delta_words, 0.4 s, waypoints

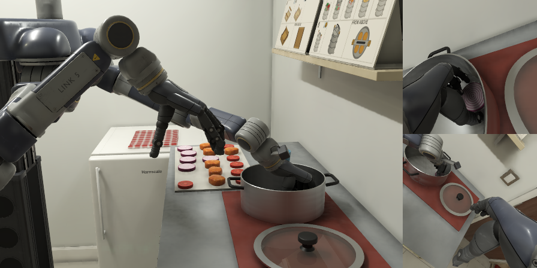R -34 219 738, 0 100 0, 98 0 22, 96, tips 15 -12 123, 21 106 124, 4 106 125, -13 107 122, -28 104 102. L 246 463 983, 6 98 -17, -94 0 -33, 46, tips 15 -5 124, 15 -88 125, 6 -43 73, -10 -41 64, -22 -40 57. Base. Camera 490, -1 25 97, 100 2 0

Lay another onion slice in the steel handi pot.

R away 1 tipaway 0t500500500 L up 13 away 1 tipaway 0 open 1t500500500i500500500m500500501r500500502l500501502 B500500500
